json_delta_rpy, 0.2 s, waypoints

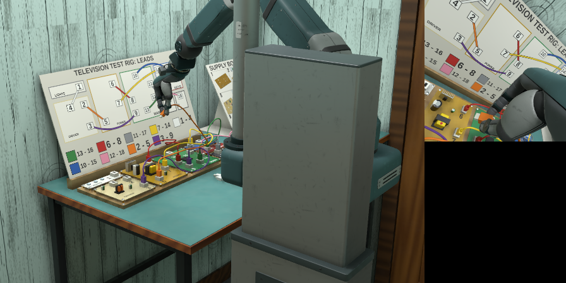R 211 672 227, 0 0 -100, 24 97 0, 3, tips 16 34 125, 16 58 127, 7 45 62. Base. Camera -1050 -550 698, 74 60 -31, 63 -77 0

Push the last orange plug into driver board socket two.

{"arm": {"position": {"x": 0.6, "y": 0.2, "z": -0.2}, "rotation": {"roll": 0.0, "pitch": -0.1, "yaw": -0.1}, "grip": 0.00, "thumb": {"thumb_x": 0.9, "thumb_y": 10.3, "thumb_z": -3.0}, "index": {"index_x": 2.1, "index_y": -10.7, "index_z": -4.3}, "middle": {"middle_x": 0.0, "middle_y": 0.1, "middle_z": -0.1}}, "base": {"forward": -52.2, "left": 0.1, "turn_left": -0.3}}
